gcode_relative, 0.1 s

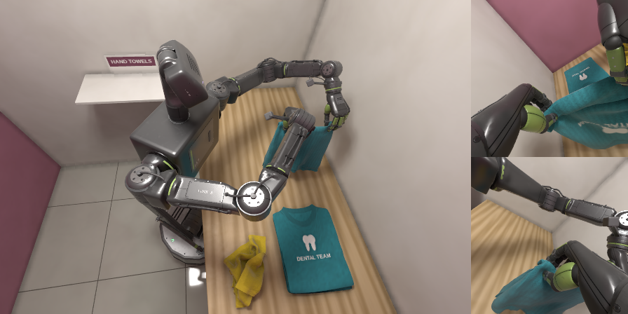R 336 263 361, -4 17 -99, -24 95 17, 4, tips 16 41 122, 23 61 126, 4 59 125, -13 54 121, -28 55 109. L 500 356 360, 12 -11 -99, -69 71 -16, 4, tips 19 -41 124, 21 -62 127, 4 -57 126, -13 -51 122, -28 -51 109. Base. Camera 361 -399 1020, -18 54 -82, 91 41 7

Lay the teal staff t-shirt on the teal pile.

T1 G91 G1 X2.0 Y0.0 Z-0.5 A0.0 B0.0 C0.0 S0.5
T2 G91 G1 X2.0 Y-0.2 Z-0.8 A0.0 B0.0 C0.0 S0.0
